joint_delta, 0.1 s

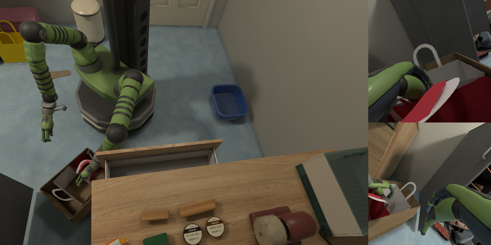R joints -37 49 -20 126 -4 -44 -9, 595 28 429, 35 12 -93, 77 52 36, 32, tips 15 17 147, 23 64 144, 6 64 144. L joints 25 70 1 108 -15 -63 -12, 659 293 201, 45 -11 -89, -89 -14 -43, 31, tips 15 -18 147, 23 -64 144, 6 -64 144. Torso joints 39. Camera 718 833 1783, -47 -14 -87, -56 81 17

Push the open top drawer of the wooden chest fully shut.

R500500500500500500500499t500500500i500499500m500499500 L493473503522509506498501t500501500i500500500m500501500
